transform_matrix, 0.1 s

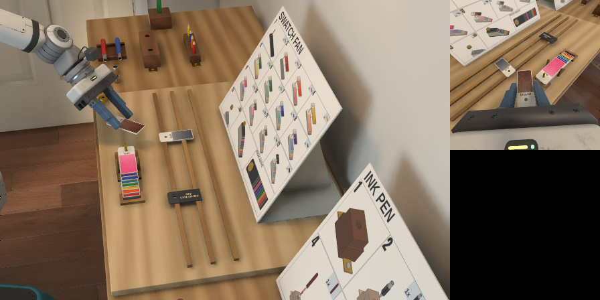R 514 121 82, 69 -29 -66, -40 -92 -2, 35. Camera 861 -1154 1003, -7 79 -61, 100 9 0
matrix: 0.601 -0.400 0.692 0.514 -0.278 -0.916 -0.288 0.121 0.749 -0.019 -0.662 0.082; gripper: 0.035

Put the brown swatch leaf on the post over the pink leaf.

matrix: 0.544 -0.553 0.632 0.521 -0.378 -0.833 -0.404 0.106 0.749 -0.019 -0.662 0.090; gripper: 0.025
